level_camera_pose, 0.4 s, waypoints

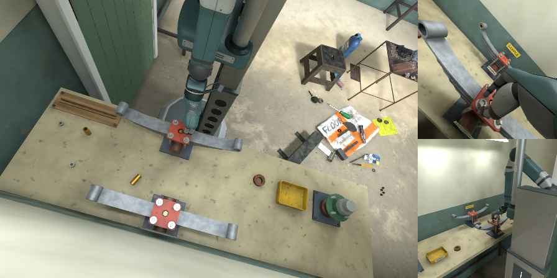R 79 722 334, 0 100 1, -15 1 -99, 14, tips 10 24 125, 15 64 125, 6 43 74. Base. Camera 866, 19 91 37, 98 -21 0
R520681334500600501485501401014t500500500i500500500m500500500 B500500500

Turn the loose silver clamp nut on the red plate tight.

R519680339500600500483500401009t507506499i500501499m500500499
